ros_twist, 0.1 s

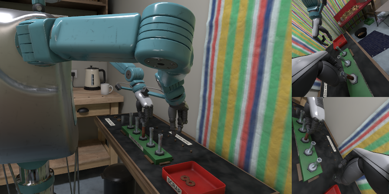R 462 -201 146, 1 0 -100, 87 49 0, 13, tips 15 27 125, 15 67 126, 7 43 74. L 433 9 112, 1 1 -100, -21 98 1, 4, tips 14 -33 124, 16 -59 125, 7 -44 68. Base. Camera 37 -815 422, 43 88 -21, 90 -43 4

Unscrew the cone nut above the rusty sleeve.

right_twist: {linear: {x: 0.000, y: 0.000, z: 0.000}, angular: {x: 0.00, y: 0.00, z: 0.00}}
right_gripper: {position: 0.014}
right_thumb: {thumb_x: 0.000, thumb_y: 0.000, thumb_z: 0.000}
right_index: {index_x: 0.000, index_y: 0.000, index_z: 0.000}
right_middle: {middle_x: 0.000, middle_y: 0.000, middle_z: 0.000}
left_twist: {linear: {x: 0.000, y: 0.000, z: 0.000}, angular: {x: 0.01, y: 0.00, z: 1.00}}
left_gripper: {position: 0.001}
left_thumb: {thumb_x: 0.000, thumb_y: 0.000, thumb_z: 0.000}
left_index: {index_x: 0.000, index_y: 0.000, index_z: 0.000}
left_middle: {middle_x: 0.000, middle_y: 0.000, middle_z: 0.000}
cmd_vel: {linear: {x: 0.000, y: 0.000}, angular: {z: 0.00}}
